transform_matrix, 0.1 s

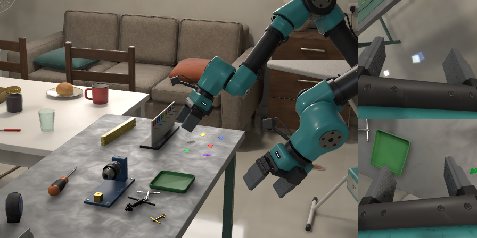R 713 -188 158, 55 12 -83, 12 -99 -7, 79. L 576 376 211, 57 -21 -80, -77 -47 -42, 94. Camera 859 1574 789, -7 -94 -33, -100 7 2
right matrix: 0.829 0.116 0.547 0.713 0.059 -0.991 0.120 -0.188 0.556 -0.068 -0.829 0.158; gripper: 0.079
left matrix: 0.285 -0.773 0.568 0.576 -0.855 -0.472 -0.214 0.376 0.433 -0.425 -0.795 0.211; gripper: 0.094

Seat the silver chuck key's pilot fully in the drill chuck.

right matrix: 0.848 -0.027 0.529 0.735 -0.085 -0.993 0.087 -0.161 0.523 -0.119 -0.844 0.155; gripper: 0.076
